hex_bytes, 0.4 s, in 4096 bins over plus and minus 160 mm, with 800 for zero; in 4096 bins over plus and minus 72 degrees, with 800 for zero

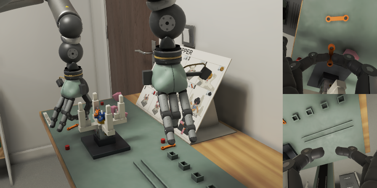R 54 297 656, 1 100 0, 18 0 -98, 20, tips 0 -20 129, 23 101 131, 0 18 130, -23 102 129. L -231 412 975, 0 100 0, 71 0 71, 2, tips 0 12 129, 23 -86 141, 0 -8 131, -23 -87 141. Base. Camera 479, -1 32 95, 100 4 0

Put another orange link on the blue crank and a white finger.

802803802800800800D8B8008008008008008008008008008008008005EB7973057FC7FC651FFC80080080080081A80C80080A7F2800800800800800800
